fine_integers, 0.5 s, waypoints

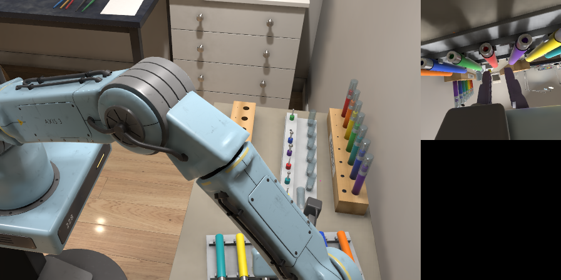R 631 -83 54, -13 70 -71, -98 -18 0, 22. Camera 546 -500 684, -11 74 -67, 99 15 1
63085,-8283,5424,-19397,16141,8063,2225

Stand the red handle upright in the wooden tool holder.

63353,-8170,2430,-19408,16133,8056,2225
